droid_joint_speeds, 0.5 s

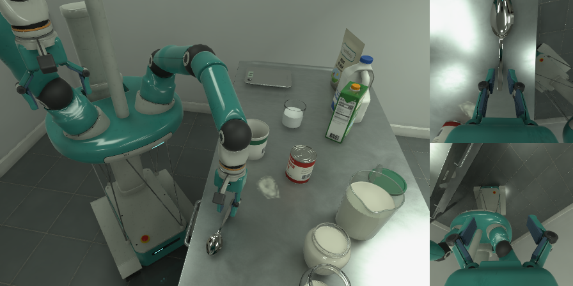R joints -22 8 82 -19 97 21, 400 -193 336, 0 0 -100, 0 -100 0, 96. L joints -12 63 48 -15 67 -39, 659 72 37, 8 -11 -99, -83 -55 0, 25. Torso joints 523. Camera 1008 -213 667, -62 43 -66, 56 83 1

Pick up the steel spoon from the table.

[0.00, 0.00, 0.00, 0.00, 0.00, 0.00, 0.00, 0.01, 0.02, 0.03, -0.01, -0.05, 0.00, 0.74, 0.000]
